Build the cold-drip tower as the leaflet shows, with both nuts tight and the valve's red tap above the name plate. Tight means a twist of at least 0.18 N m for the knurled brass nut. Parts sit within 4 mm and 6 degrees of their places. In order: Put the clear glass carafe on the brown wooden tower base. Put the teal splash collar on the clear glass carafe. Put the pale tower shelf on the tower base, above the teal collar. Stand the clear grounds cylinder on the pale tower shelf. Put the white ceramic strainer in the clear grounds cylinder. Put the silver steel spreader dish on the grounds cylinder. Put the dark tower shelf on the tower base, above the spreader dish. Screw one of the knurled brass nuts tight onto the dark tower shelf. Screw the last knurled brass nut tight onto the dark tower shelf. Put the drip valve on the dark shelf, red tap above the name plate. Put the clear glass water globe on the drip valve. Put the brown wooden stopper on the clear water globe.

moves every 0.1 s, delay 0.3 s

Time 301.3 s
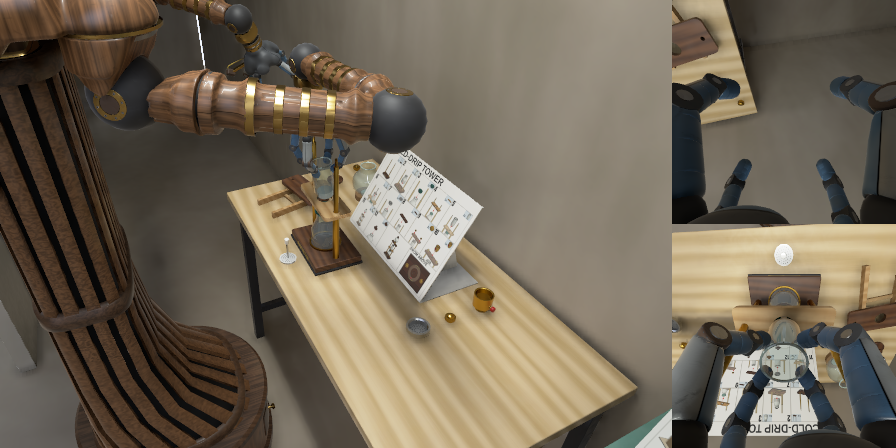C535 R485658545511599504537492593052t500464678i536499677m500535677r465500677e518583447 L446646666532586539411513544147t500585679i580500679m500419679r419500679e327562669

R502499500498500505500 Lt500490500i488500500m500512500r512500500
R505499501497500507500 Lt500491500i488500500m500512500r512500500
R506501502497500508500 Lt500489500i488500500m500512500r512500500
R505504501498500505500 Lt500488500i488500500m500512500r512500500
R503506500 Lt500488500i488500500m500512500r512500500
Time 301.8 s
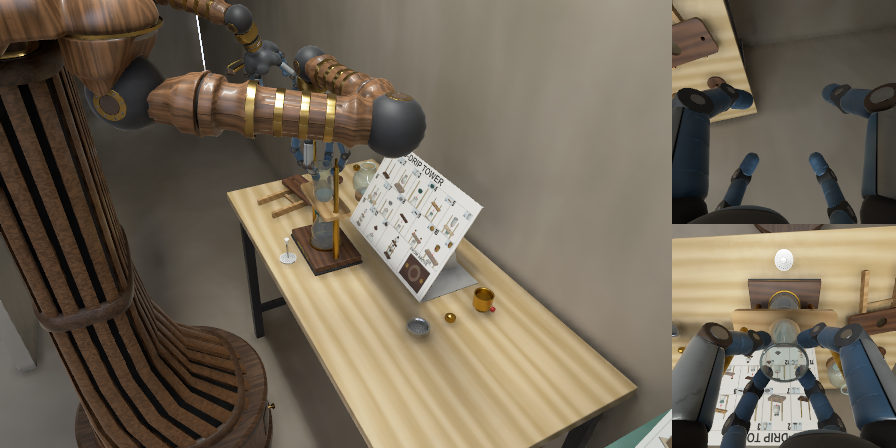C535 R486659545506600501538497593051t500464678i536500677m500536677r465500677e518585446 L447646666532586539411513544118t500574679i563500679m500436679r436500679e327562670

R501507499 Lt500488500i488500500m500512500r512500500
R500507498 Lt500488500i488500500m500512500r512500500
Lt500488500i488500500m500512500r513500500
Lt500488500i488500500m500512500r513500500
Lt500488500i488500500m500512500r513500500
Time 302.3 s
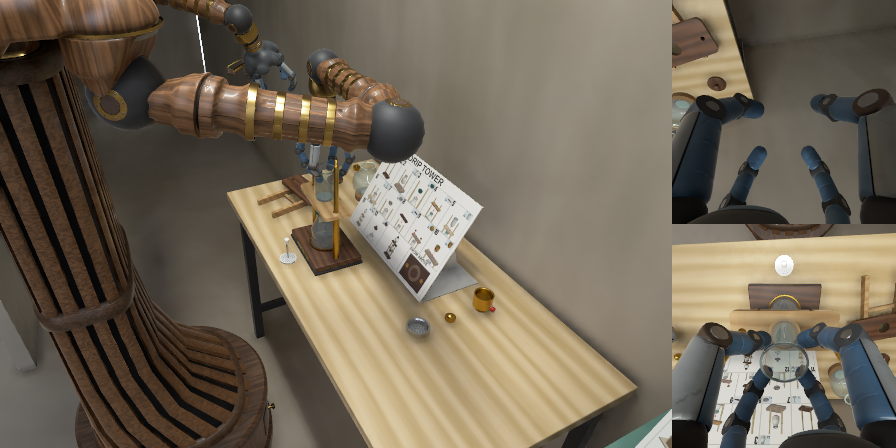C535 R488663546500600499537501593051t500464678i536500677m500536678r465500677e517588447 L447646666532586539411513544083t500556679i545500679m500453679r454500679e327562669

Lt500488500i488500500m500513500r513500500
R499499499 Lt500488500i494500500m500511500r506500500
Lt500488500i494500500m500506500r506500500
Lt500491500i499500499m500502499r502500499
L499498498t500498498i492500497m500507497r508500497
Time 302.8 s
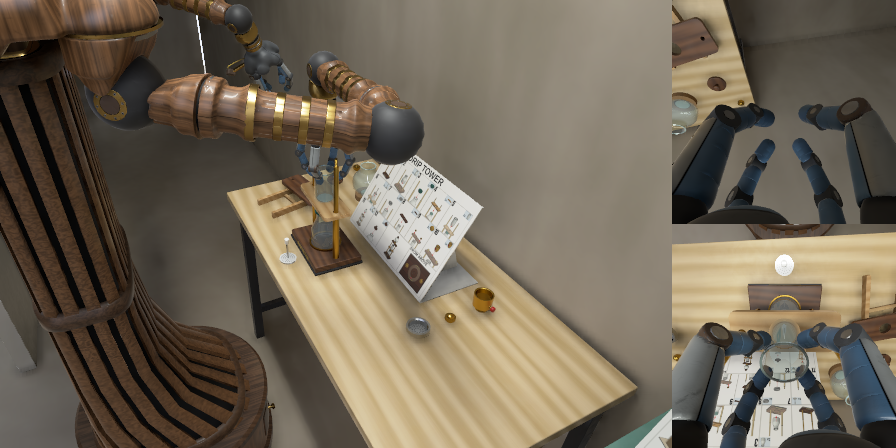C535 R488663546500600499538501593051t500464678i536500677m500536678r465500677e517588447 L447647666532586539411513544047t500537679i528500679m500471679r472500680e327562669

Lt500498500i498500500m500501500r502500500
Lt500499500i499500500m500501500r502500500
L500499498t500494499i497500498m500504498r504500498
Lt500499500i501500500m500499500r499500500
Rt500507497i491500497m500491497r509500497 L501500496t500499500i499500500m500501500r501500500
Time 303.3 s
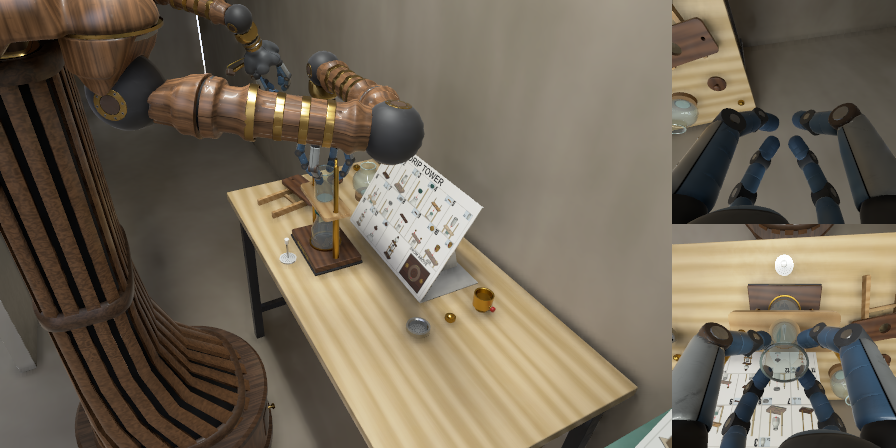C535 R488663546500600499538501593051t500464678i536500677m500536678r465500677e517588447 L446646666532586539411513544030t500528678i522500678m500478678r478500678e327562669

Rt500499500i499500500m500499500r501500500 L502503492t500498499i495500499m500504498r504500498
Ri501500500m500501500r499500500 L506507484499500500500t500501500i501500500m500499500r499500500
Rt500498500i502500500m500501500r499500500 L511512475499500501500t500497499i497500498m500504498r504500498
R500497499t500498500m500502500r498500500 L515517466499500502500t500500501i505500502m500496502r495500502e537515511
R500491499t500498500i502500500m500502500r498500500 L518521460498500502500e545519510
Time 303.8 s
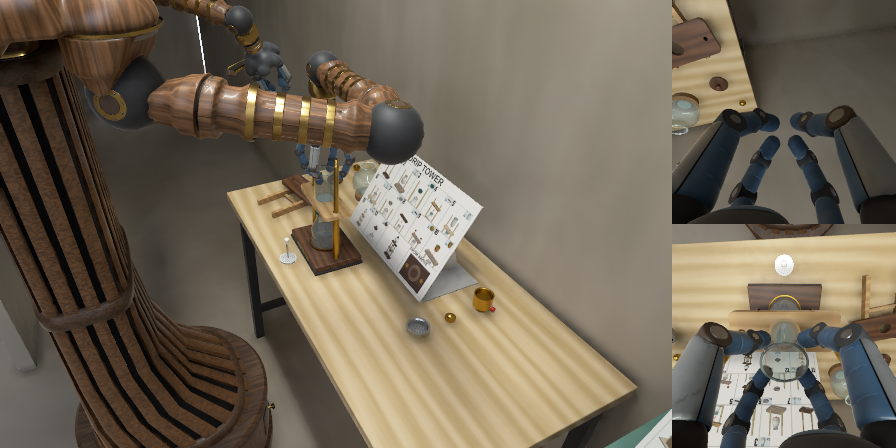C535 R488663546500600499538501593054t500463678i537500678m500537678r464500678e517588447 L447648664532586539411513544024t500524678i520500677m500480677r480500677e328563670

R500481498t500492500i508500500m500509500r491500500e502488501 L519522457m500496502e549522508
R499469498t500492500i509500500e502482501 L517522456498499501500e551524506
R501460493501500499500i507500501r492500501e502477493 L515520455498500502500
R503460484503500498500m500504501e500478482 L512520453498500502500
R507467472505500494500t500499501 L508518451497500502500
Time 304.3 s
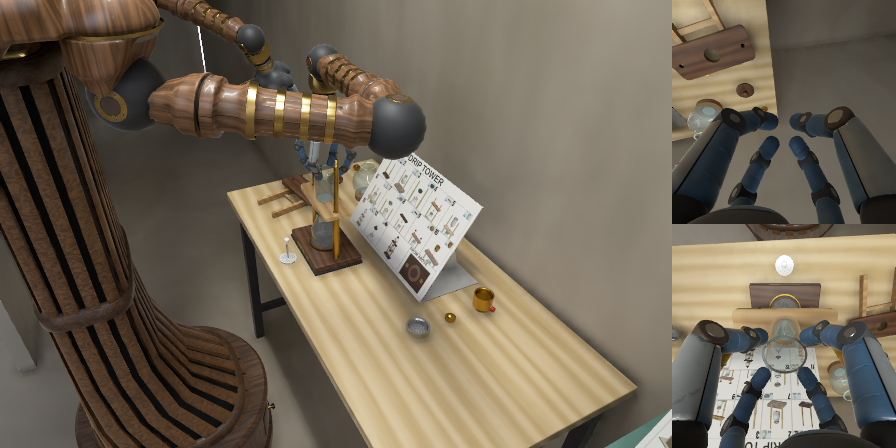C535 R488657546500600499538501593065t500457678i542500678m500542678r458500678e518586447 L457659644530588536411513543027t500524678i524500679m500477678r477500678e348573674

R511479461508500490500 L505517450495500504500
R514491454510500489500 L501516450493500505500
R518501451509500490500e481505431 L498514451491499507500
R521511454505500493500e479506437 L494513451490499507500
R524520458500500496500 L491512451490499507500e528522490
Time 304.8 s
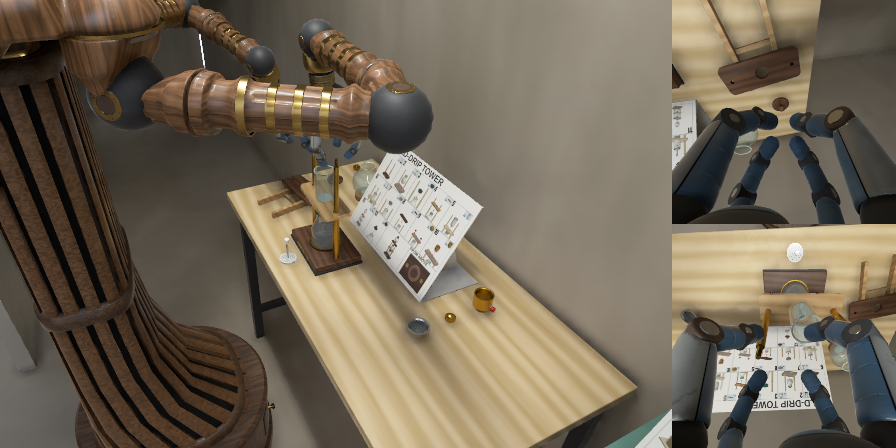C535 R492641533512599509537487592075t500453679i548500679m500548679r453500679e517575431 L461670618525592530410511542027t500524679i524500679m500477679r476500679e373586673

R526525462497500498500 L488511452490500508500
R526526464497501499500 L488509453490500507500
R525528464497501499500 L489511452490499507500
R525527464497501499500e481508470 L492512451489499508500
R525527464497500498500e482505475 L496513451491500507500
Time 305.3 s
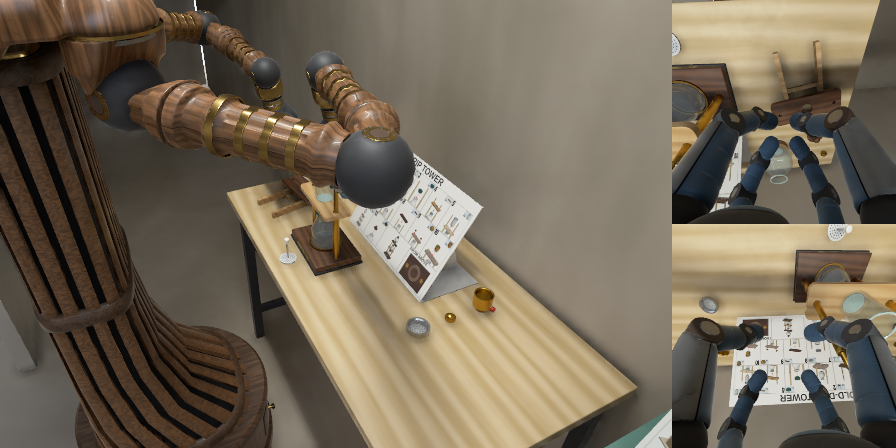C535 R506650510521597513535480592075t500453679i548500679m500548679r453500679e505579399 L456677591511598513408505539027t500524679i524500679m500477679r476500679e389599668

R525529465497500498500e483505478 L500514451
R525530466497501499500 L503515451499500501500
R525531468497501501500 L506515451e542520468
R525534470497500503500 L509516452e540519466
R525535472498500505500 L511516453499500500500e537519464
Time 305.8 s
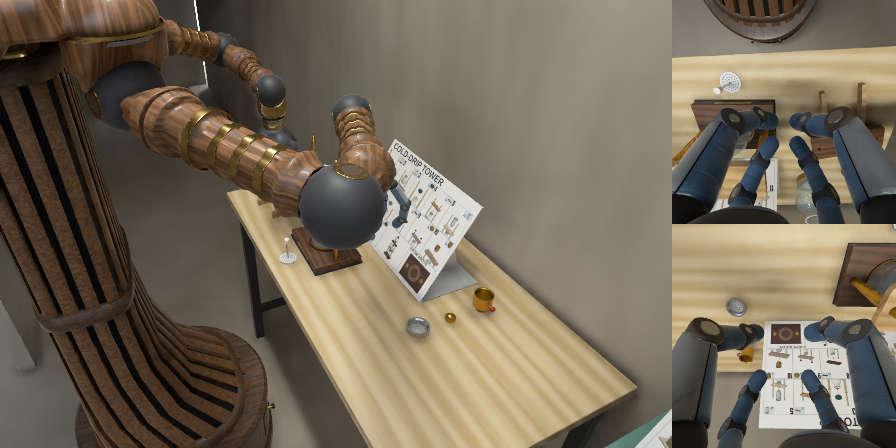C535 R520666490523597508535484592075t500453679i548500679m500548679r453500679e494584383 L454684563501600501407501538027t500524679i524500679m500477679r476500679e404613658

R525536475498501507500 L511517458e530518465
R525537476498501507500 L509519466e522516470
R524539478498500507500 L505518477
R524539479498500508500 L502515490
R521538482498500507500 L500509498
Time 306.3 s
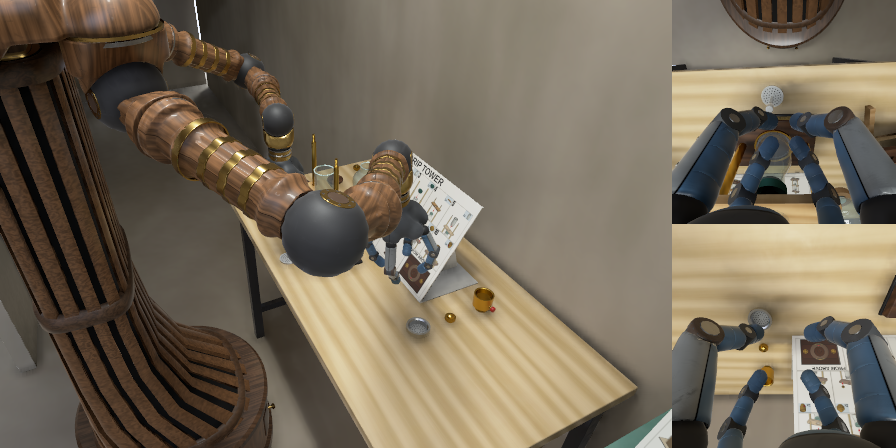C535 R535687473513599503537492592075t500453679i548500679m500548679r453500679e489589377 L459694538500600501407499538027t500524679i524500679m500477679r476500679e426624638

R515536486498500504500e506518514 L499504501500500500500
R508529491499500502500e504515511 L498500501500500500500
R503520496e502511507
R500510500
R498503501
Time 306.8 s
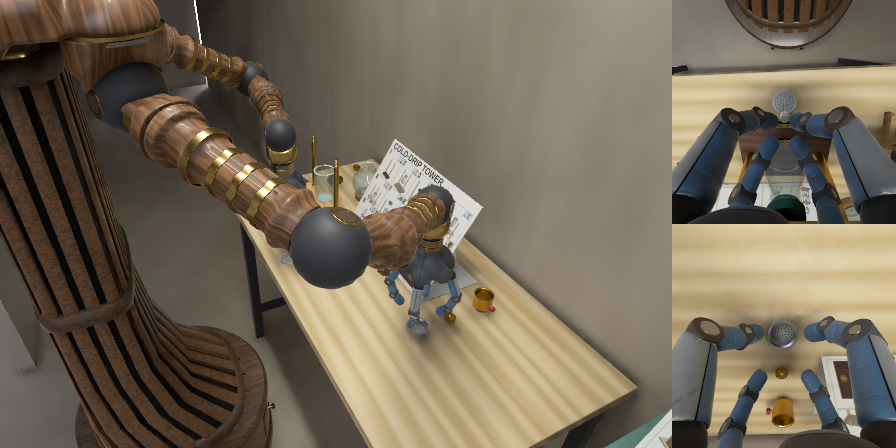C535 R545708463500600500537500593075t500453679i548500679m500548679r453500679e490599382 L460700533500600501407499538027t500524679i524500679m500477679r476500679e429628632

L499500501
hold
hold
hold
hold
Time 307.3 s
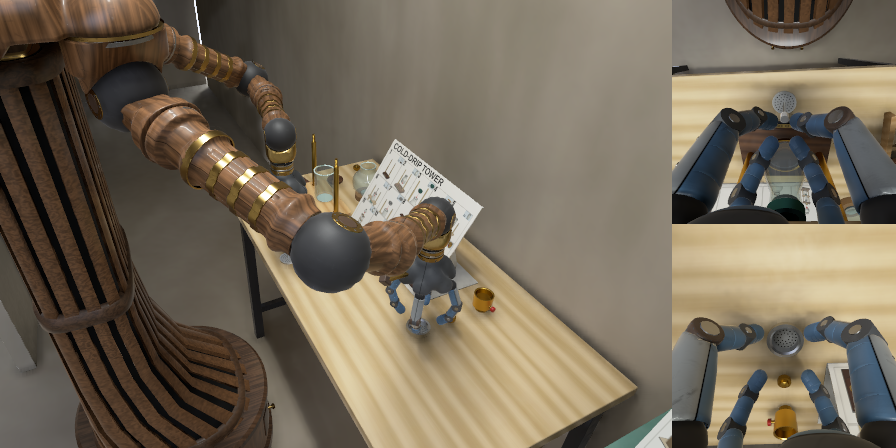C535 R546713463500600501537499593075t500453679i548500679m500548679r453500679e490602383 L460700533500600500407500538027t500524679i524500679m500477679r476500679e428628632

R499498501 L499500502
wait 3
L498503500
L498509500
L499516501
L499519500
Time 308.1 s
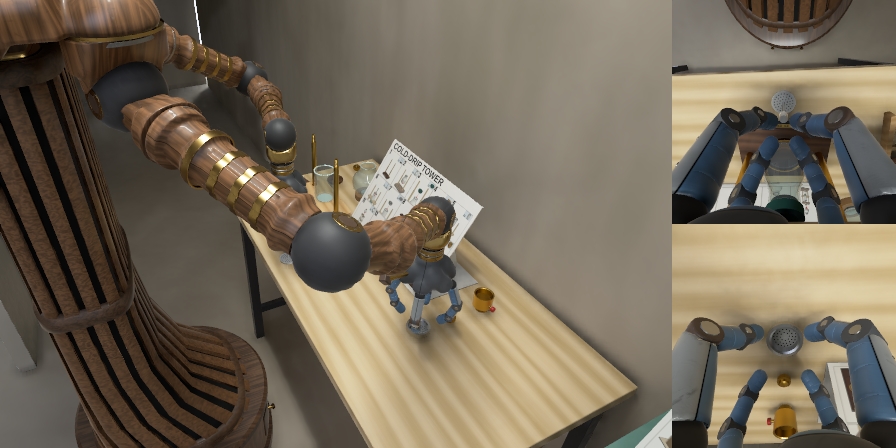C535 R546712463500600501537499593075t500453679i548500679m500548679r453500679e490602383 L460700534500600500407500538027t500524679i524500679m500477679r476500679e428628633

L499517500
L498511501
L499505501
L499501500
hold
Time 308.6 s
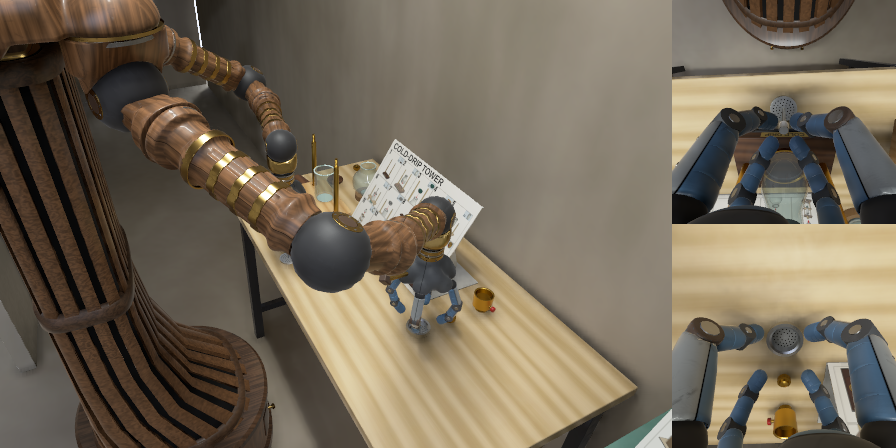C535 R546713463500600501537499593075t500453679i548500679m500548679r453500679e490602383 L460708534500600500407500538027t500524679i524500679m500477679r476500679e426632632

hold
Lt500498500i497500500m500502500r502500500
Lt500496500i495500500m500504500r504500500
Lt500496500r505500500
Lt500496500i495500500m500505500r505500500
Lt500496500i495500500m500505500r505500500
Lt500496500i495500500m500505500r505500500
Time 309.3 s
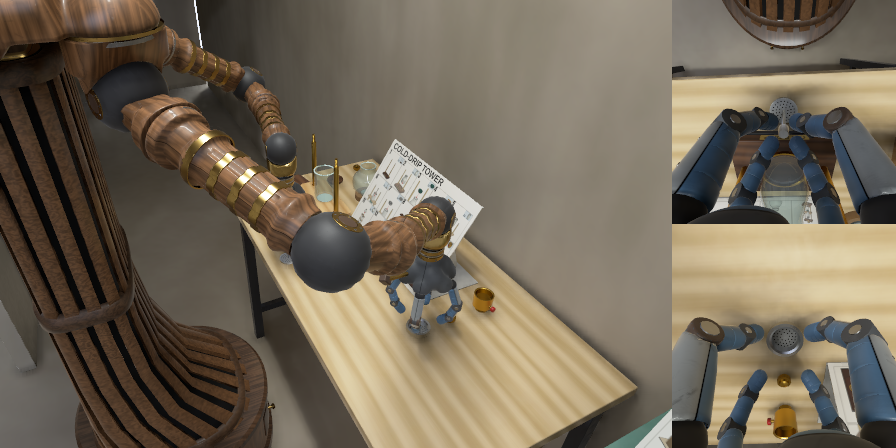C535 R546713463500600501537499593075t500453679i548500679m500548679r453500679e490602383 L460710534500600500407500538024t500522679i522500679m500478679r477500679e426632632

Lt500496500i494500500m500505500r505500500
Lt500496500i494500500m500505500r505500500
L499499501t500499500i498500499m500501499r501500499
L499494501t500497498i493500495m500506496r507500496
L499487501t500493495i487500491m500512492r512500492
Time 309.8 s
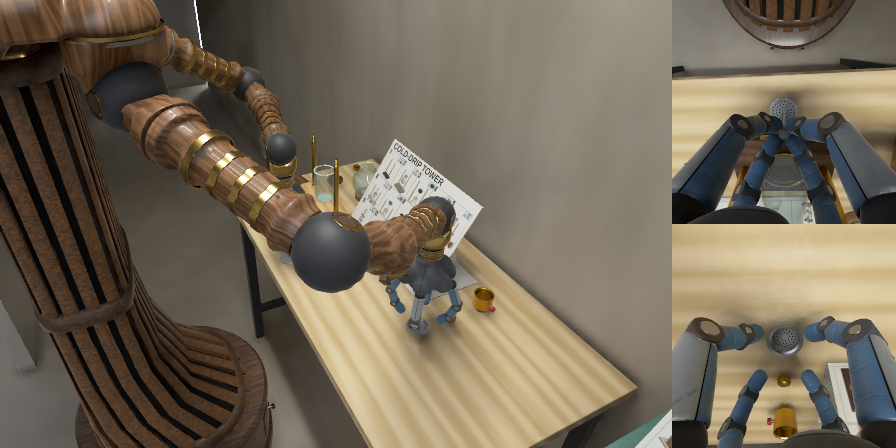C535 R546713463500600501537499593075t500453679i548500679m500548679r453500679e490602383 L460710534500600500407500538012t500516679i516500680m500484679r484500679e426632632

L499475501t500490494i484500490m500515491r516500491e507488503
L500464501e510484504
L502455503t500493496i487500493m501512494r513499493e511481504
L503450505t500492495i486501492m501513493r514499492e511479505
L505448507e511477505
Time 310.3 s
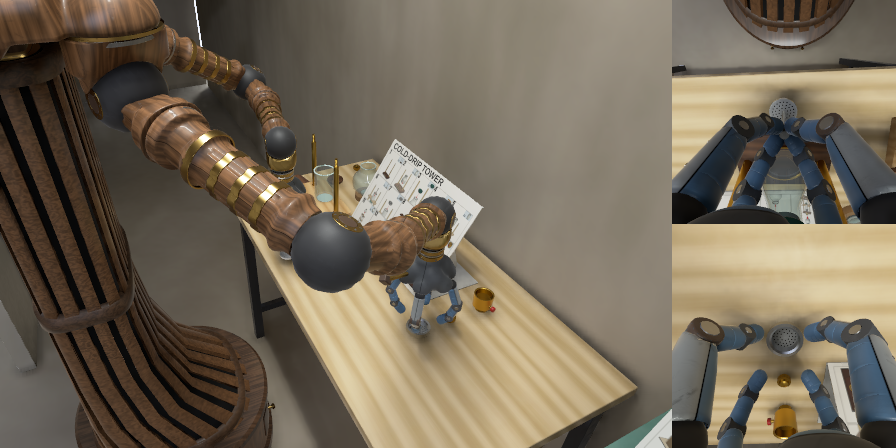C535 R546713463500600501537499593075t500453679i548500679m500548679r453500679e490602383 L460704534500600500407500538009t500514678i514500678m499486678r486501678e427630632

L507448508e511477504
L508448508e512475504
L510449508e513473502
L511449509e512472503
L513449509e511472502
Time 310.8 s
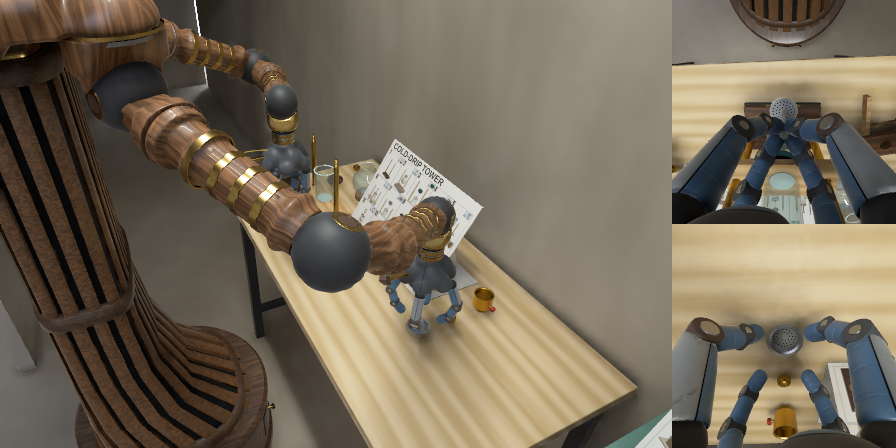C535 R546713463500600501537499593075t500453679i548500679m500548679r453500679e490602383 L463677537500600500407500538009t500514678i514500678m500486678r486500678e432618635

L514450509e511471501
L516451509e511470501
L521453509e511471499
L526457509e510471499
L529468508e509460500
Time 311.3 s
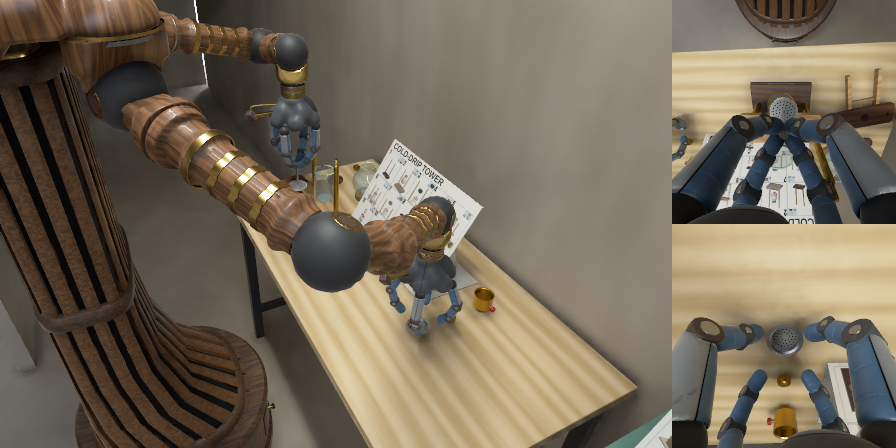C535 R546712463500600501537499593075t500453679i548500679m500548679r453500679e490602383 L470649541500600500407500538009t500514678i514500678m500486678r486501678e438603637

L530479507t500493496i488500493m501511494r512499493e506454503
L521492505t500494497i489500494m501509495r511499494e503467502
L509503503t500493496i488500493m501511494r512499493e499485503
L502505502t500494497i489501494m501510495r511499494e498495503
Lt500493496i488501493m501511494r512499493
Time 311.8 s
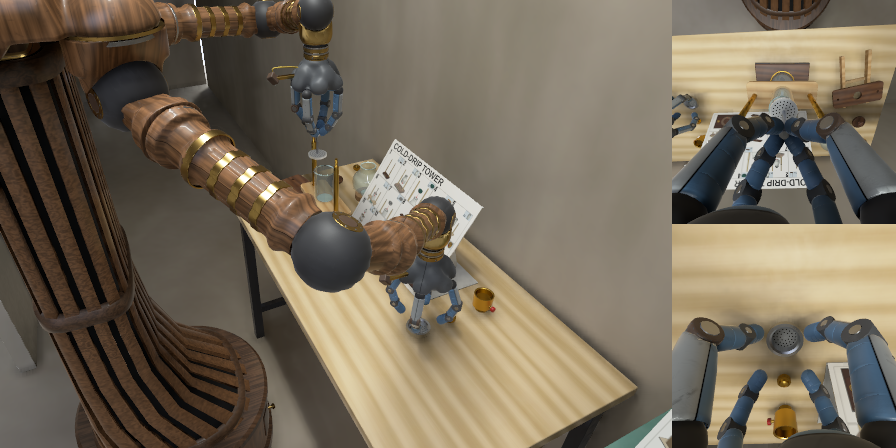C535 R546713463500600501537499593075t500453679i548500679m500548679r453500679e490602383 L485630545500600500407499538009t500515678i514500679m500486678r486500678e443583637

Lt500494497i489500494m501509495r511499494
Li490500495r510499495
L499500500
L498504499501500498500e501497499
L496510499502500496500e500491500
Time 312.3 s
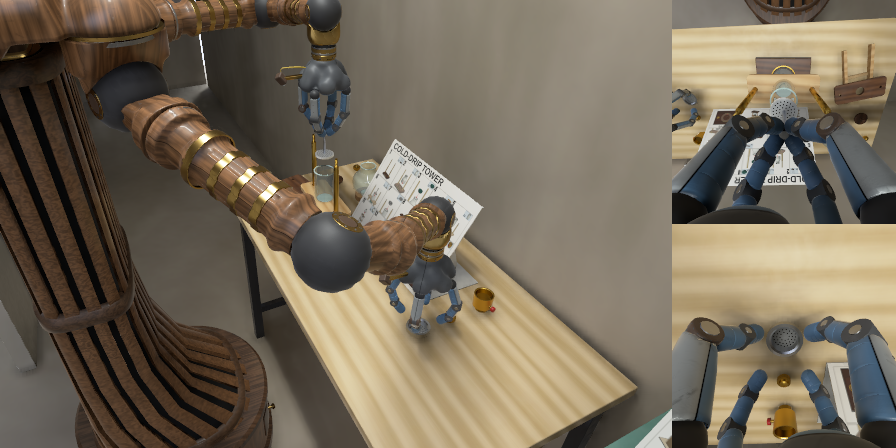C535 R546712463500600501537499593075t500453679i548500679m500548679r453500679e490602383 L488631546500600500407500538009t500515678i514500679m500486678r486500678e443578638

L494518499503500494500e499486501
Re502501503 L494523498504500493500i489500494r511499494e500494500
L495519498503500495500t500493496i487500493m500511494r513499493e502504498
R499499501 L497512500t500492495i486500492m500512493r514499492e500508500
L497506501t500493496i487501493m501511494r512499493e499506501
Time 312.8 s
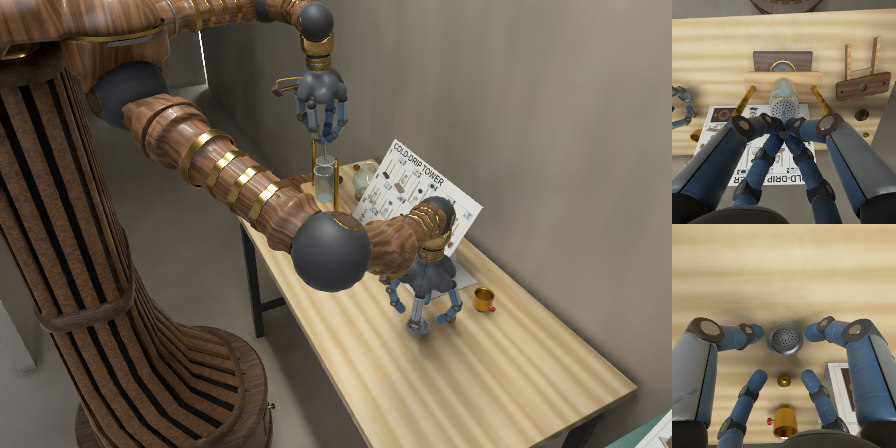C535 R546712463500600501537499593075t500453679i548500679m500548679r453500679e490602383 L487637545507600504407504538009t500515678i514500679m500486678r486500679e443574639

L497503500499500500500t500494497i490501494m501509495r510499494e499504501
L498501500498500502500e500504499
L500498501498500505500
L503500502497500507500
L504502503496500507500
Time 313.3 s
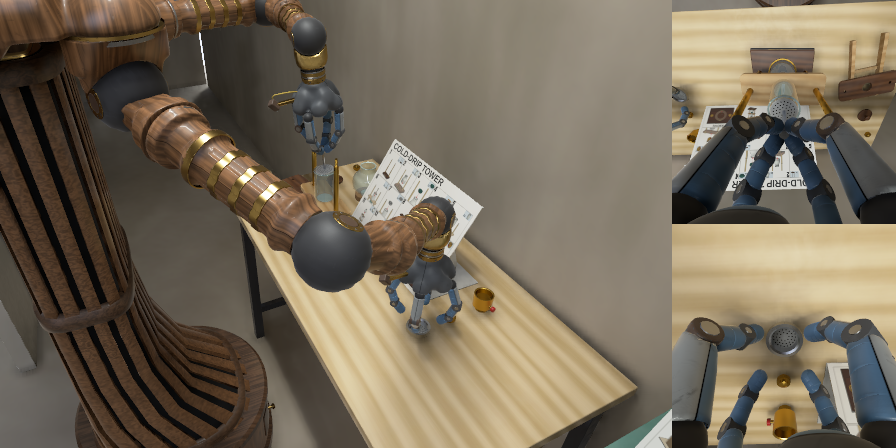C535 R546713463500600501537499593075t500453679i548500679m500548679r453500679e490602383 L486643545509599505408506538009t500515678i514500679m500486678r486500678e443576638

L504504503498500505500
L502506502
hold
L498501500
hold
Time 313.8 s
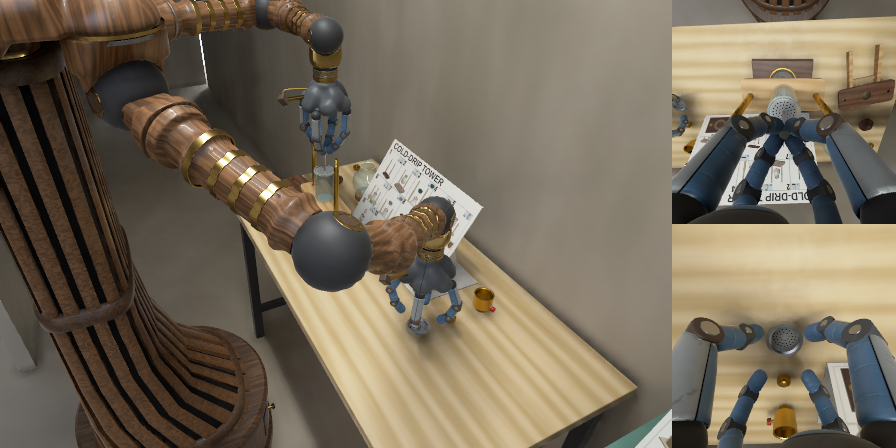C535 R546713463500600500537499593075t500453679i548500679m500548679r453500679e490602383 L488644546498600501407498538009t500515678i514500679m500486678r486500678e443579638

hold
L499503501
L499509501
L499518501
L498525501e498513501
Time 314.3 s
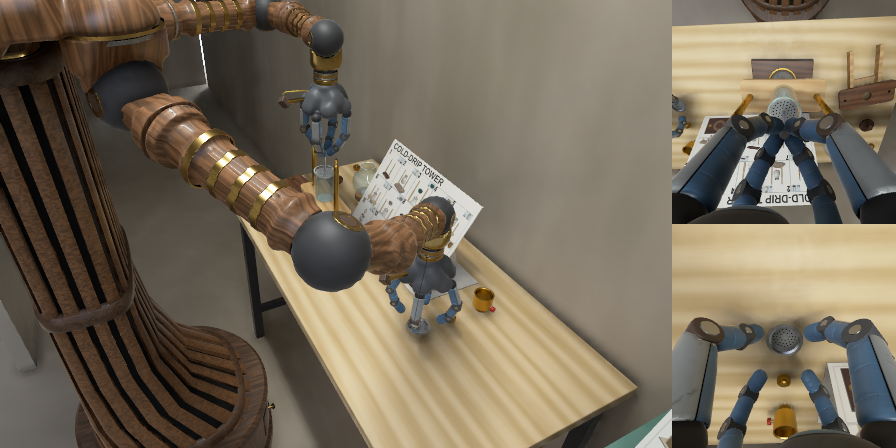C535 R546713463500600501537499593075t500453679i548500679m500548679r453500679e490602383 L488645546498600501407498538009t500515678i514500679m500486678r486500678e443580638

L498524500e499511500
L498518500t500493496i488500494m500510495r511500494
L498512500t500492496i487500493m500511494r513500493
L499508501t500494497i490500495m500508496r510500495
L499504501
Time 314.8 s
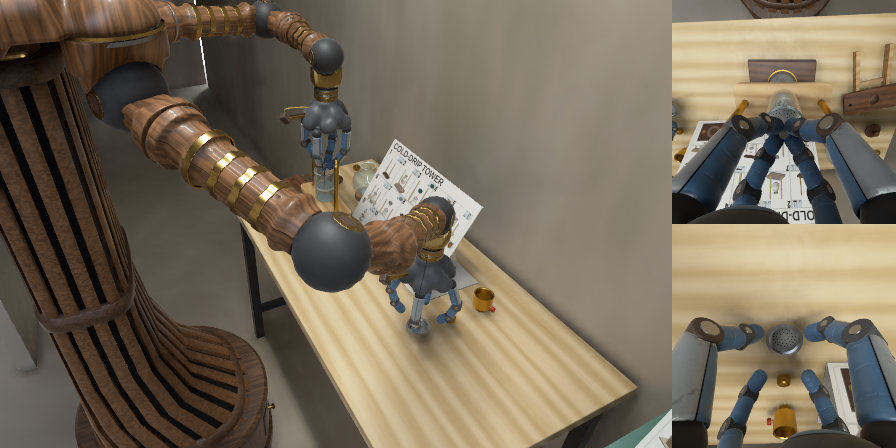C535 R546713463500600501537499593075t500453679i548500679m500548679r453500679e490602383 L488656546498600501407498538009t500515678i514500679m500486678r486500678e442585638

hold
L498501500t500493496i489500494m501510495r512499494
Lt500492495i487500493m501511494r513499493
Lt500493496i490500494m501509495r510499494
R499504501 L499500500t500498499i497500498m500503498r503500498
R499511501 L499498500t500501500i501500500m500499500r499500500
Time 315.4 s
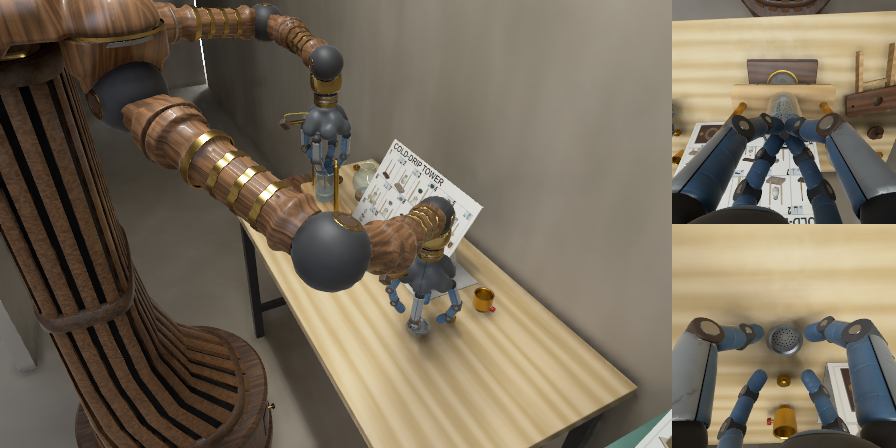C535 R546713463500600501537499593075t500453679i548500679m500548679r453500679e490602383 L488659546499600501407498538009t500515678i514500679m500486678r486501679e442587638

R498519500 L499495501t500502500i502500500m500498500r498500500
R499524500 L498492501t500502500i502500500m500498500r498500500
R499521500 L496483505500500498500t500502500i502500500m500498500r498500500
R498514500 L493477512500499496500t500505500i506500500m500494500r494500500
L487486525500498493500t500511500i512500500m500488500r489499500e475492526
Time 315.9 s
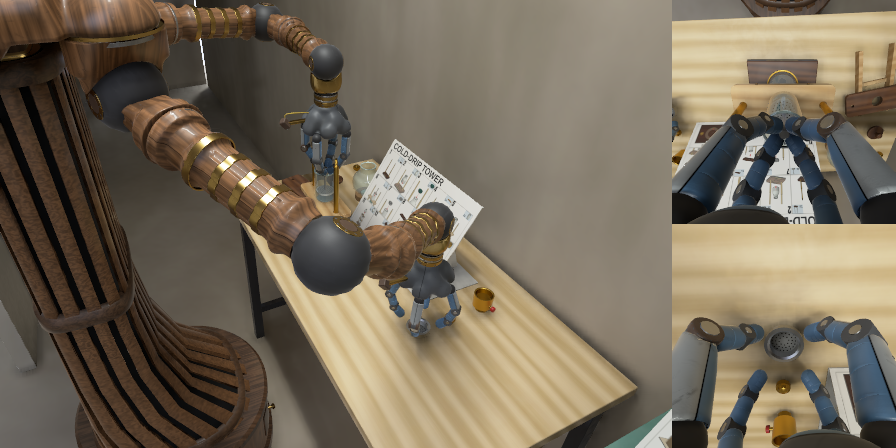C535 R546718463500600501537500593075t500453679i548500679m500548679r453500679e490605384 L488658546498600501407498538012t500516678i516500679m500485679r484501679e442587638

R498500501 L482501537500498489500t500516500i516500500m500484500r484499500e461498535
R499499501 L480510545500497485500t500518500i519500500m500481500r481499500
L478513548501496484500t500518501i519500501m500480501r480500501
L480516549502497487500t500518501i520500501m500480501r480500501
L484520548503499491500t500518500i519500500m500480500r481500500e443507528
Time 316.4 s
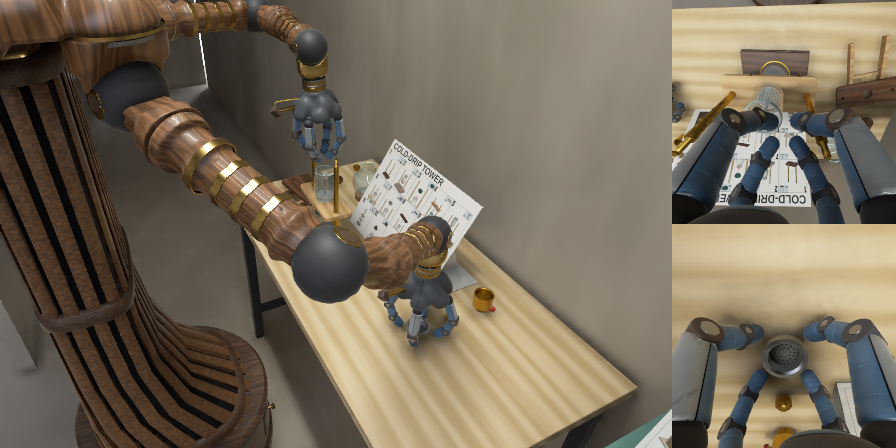C535 R546725463500600501537499593075t500453679i548500679m500548679r453500679e490610386 L484652556510600502407509536033t500527678i526500678m500475678r475500678e431583649

L488525546503500496500t500518500i519500500m500481500r481500500e451506520
L491528545504501499500t500518500i519500500m500481500r481500500e458506515
L491532543503500501500t500518500i519500500m500481500r481500500e464505511
L491534542502498503500t500515500i517500500m500483500r484500500
L491535541499496507500
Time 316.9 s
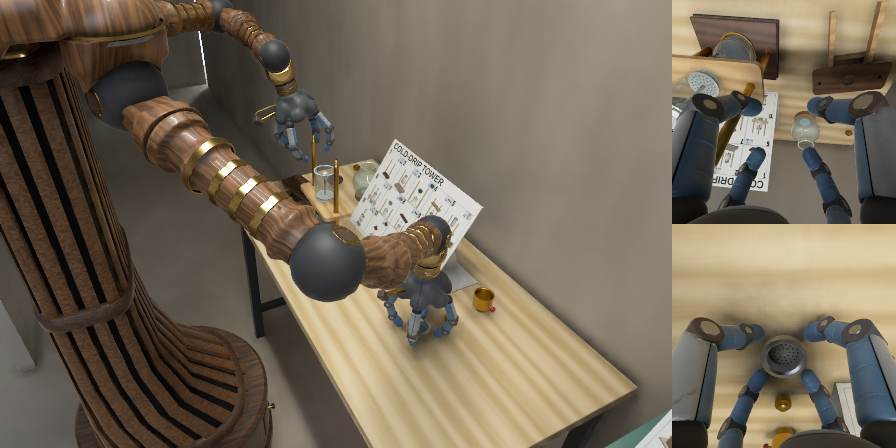C535 R546725463500600501537499593075t500453679i548500679m500548679r453500679e490610386 L476663582530595505409527533090t500556679i554500679m500446679r446500679e400589667

L490537539497494510500
L490538537496493511500
L490538536496493510500e489510500
L490537535496494509500e493508499
L490535533497494509500
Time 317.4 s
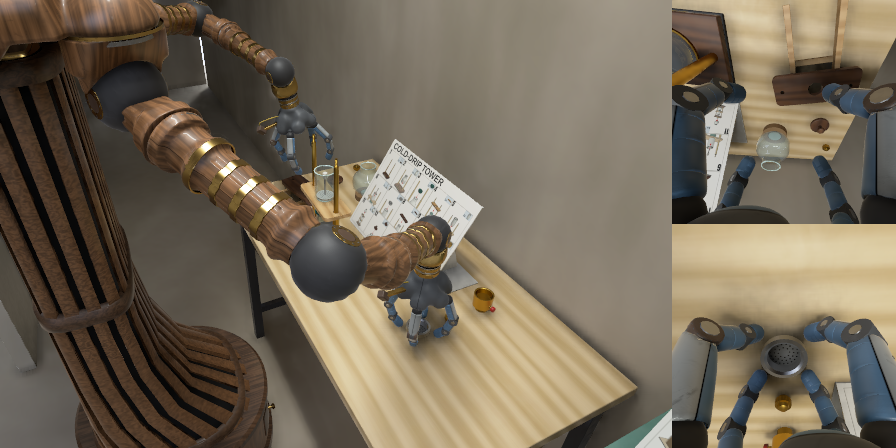C535 R546725463500600501537499593075t500453679i548500679m500548679r453500679e490610386 L471682605520598507406518529131t500576679i575500679m500425679r425500679e383593671

L492531526497495507500
L495528518498497505500
L497521510
L498515503
L499507500501499500500
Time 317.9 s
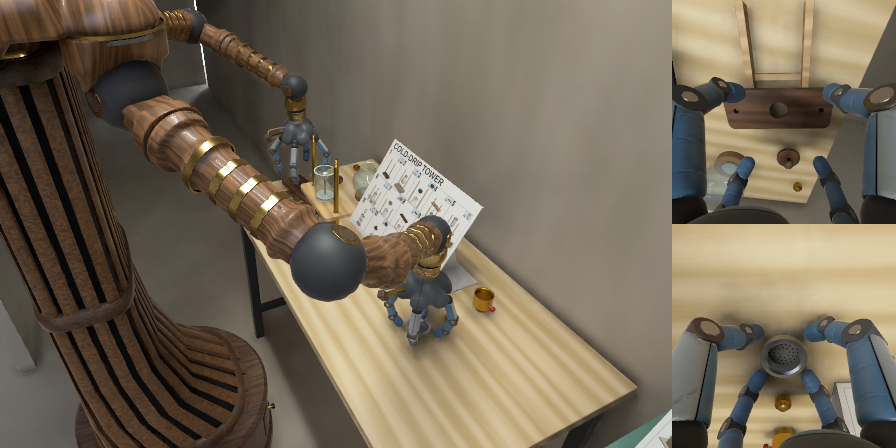C535 R546725463500600500537499593075t500453679i548500679m500548679r453500679e490610386 L466703623502600501401502517132t500576679i576500679m500424679r425500679e377599670

hold
L499499500500500500500
hold
hold
Rt500504500i497500500m500497500r503500500
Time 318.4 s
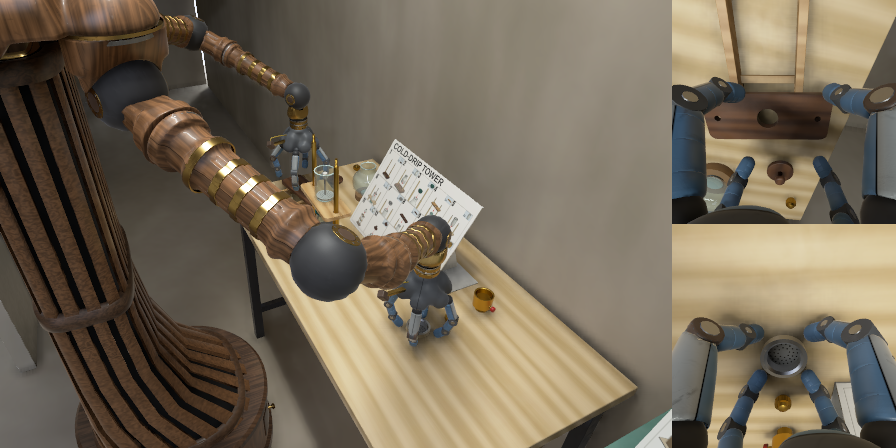C535 R546725463500600500537499593075t500453679i548500679m500548679r453500679e490610386 L466710626500600500401500515132t500576679i576500679m500424679r425500679e378603669

Rt500509500i491500500m500491500r508500500
Rt500513500i488500500m500487500r512500500
Rt500502499i497500499m500497499r502500499
Rt500507498i490500497m500490497r510500497
Rt500512495i483500493m500483493r517500493
R499498500t500517494i477500491m500477491r523500491
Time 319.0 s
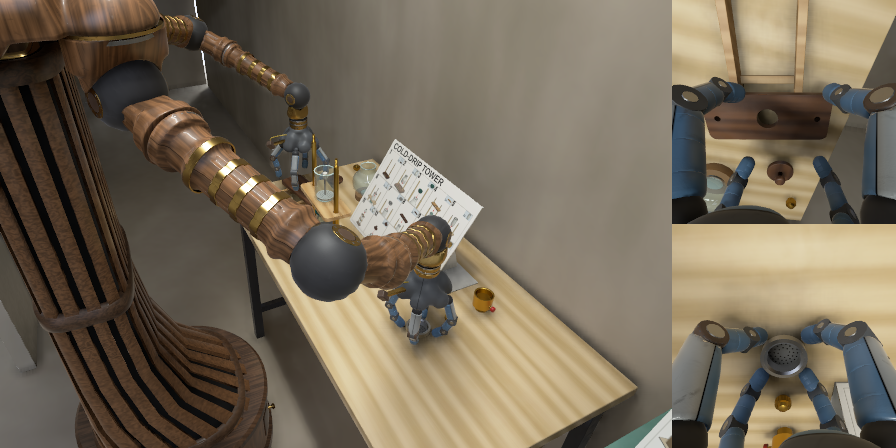C535 R546725463500600500537499593061t500461679i541500679m500541679r459500679e490610386 L466710626500600500401500516132t500576679i576500679m500424679r425500679e378603669

R499494500r520500492
R499486500
R498474501t500514494e505485498
R497464504e505480496
R493459511501500496500e502479493
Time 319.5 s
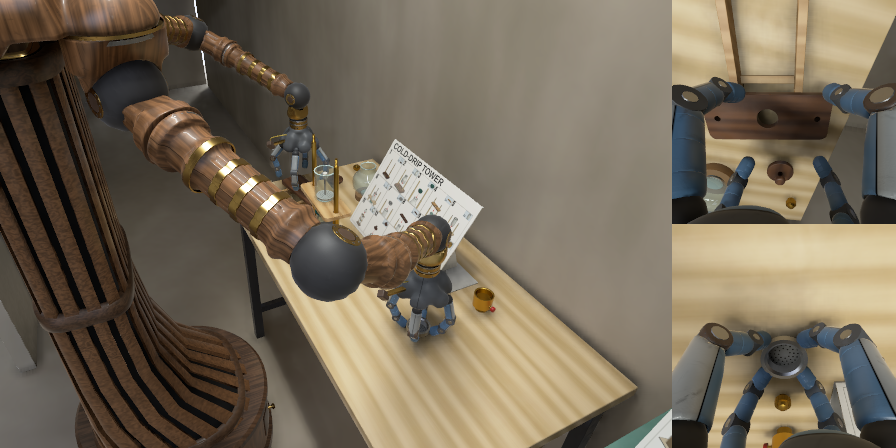C535 R546724463500600500537500593052t500465678i536500678m501536678r464500677e490609386 L466710626500600500401500516132t500576679i576500679m500424679r425500679e378603669

R488458518502500493500e499481491
R484457523503500491500e498484491
R483457525504500491500e499486494
R483457526504500491500
R483458526503500490500
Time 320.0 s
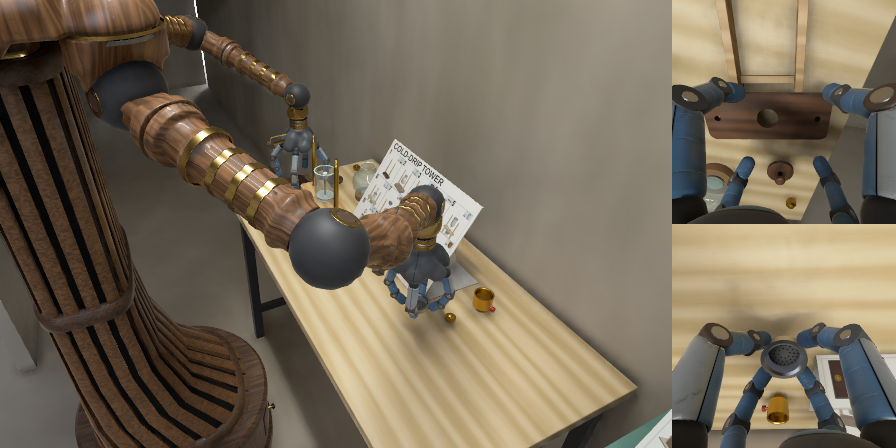C535 R543705468506600502537496593052t500465678i536500678m501536678r464500677e490599381 L466710626500600500401500516132t500576679i576500679m500424679r425500679e378603669

R483459527503500490500
R482459528504500491500e507489505
R481459528504500491500
R481460529503499492500
R480461529502499496500
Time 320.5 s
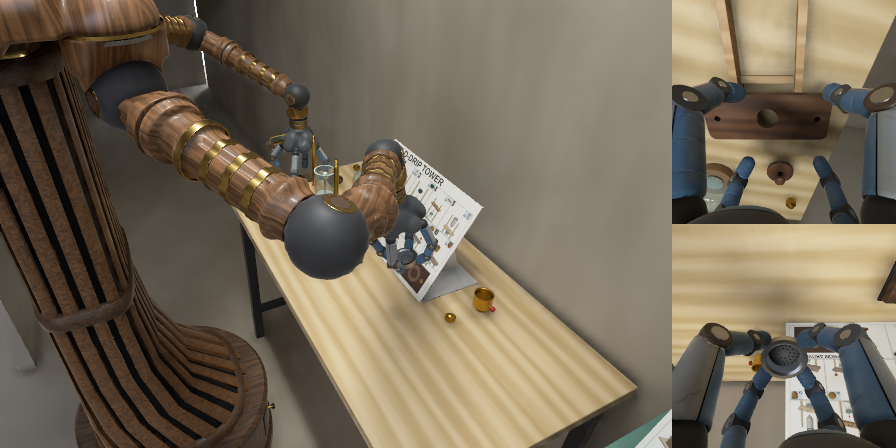C535 R535682482525596508536483592052t500465678i536500678m501536678r464500677e489592379 L466710626500600500401500516132t500576679i576500679m500424679r425500679e378603669

R480462530502500501500
R481462530502500503500e519486523
R480463531502499503500e520482526
R478464531502499503500
R478464532502499503500i480501491m499480491r519499492 L499499499
